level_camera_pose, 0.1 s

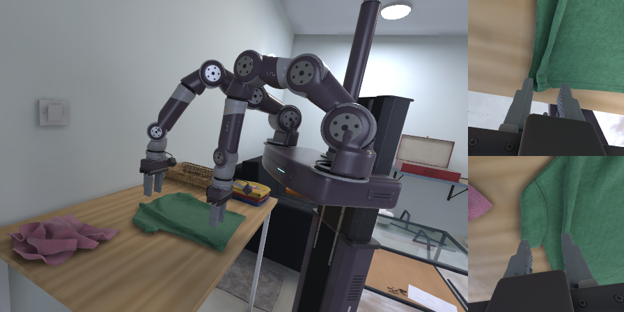R -256 331 793, 0 100 0, 40 0 92, 40. L -6 370 708, 0 100 0, 40 0 92, 34. Base. Camera 463, 3 19 98, 99 -14 0
R436583448500600500540500592040 L499592427500600500540500592034 B500500500

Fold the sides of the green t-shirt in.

B506497524
